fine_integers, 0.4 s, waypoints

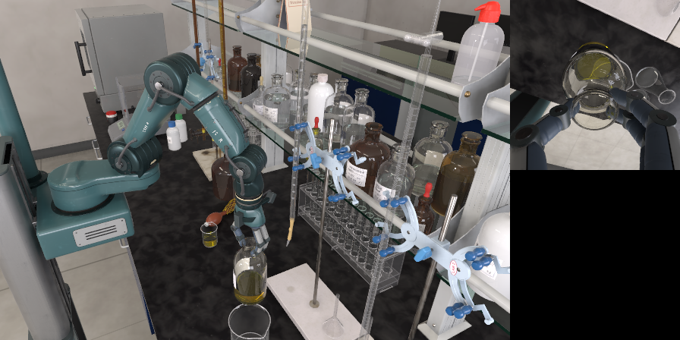R 395 -249 299, 0 0 -100, 43 -90 0, 27, tips 0 -22 122, 10 20 123, -10 18 123. Camera 104 -886 917, 38 78 -50, 90 -44 -1
39473,-24915,29918,-30612,-6865,19,2694,0,-2247,12154,967,1983,12277,-967,1791,12270

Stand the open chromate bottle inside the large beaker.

36397,-30573,29357,-31074,-4496,55,1216,0,984,10388,967,-940,10942,-967,-1054,10875
